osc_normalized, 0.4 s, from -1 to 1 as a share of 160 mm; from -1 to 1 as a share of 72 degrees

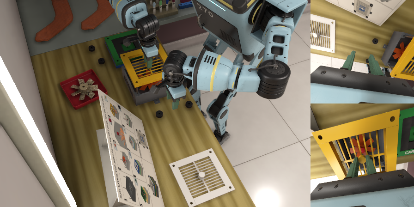R 429 -63 147, 0 0 -100, -32 -95 0, 22. L 509 175 185, 0 0 -100, -32 -95 0, 41. Base. Camera 1068 720 1240, -39 -44 -81, -76 65 0

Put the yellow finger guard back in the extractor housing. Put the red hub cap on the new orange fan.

[-0.002, 0.002, -0.062, 0.000, 0.000, 0.000, 1.00, 0.000, 0.000, 0.000, 0.000, 0.000, 0.000, 0.26, 0.000, 0.000, 0.000]
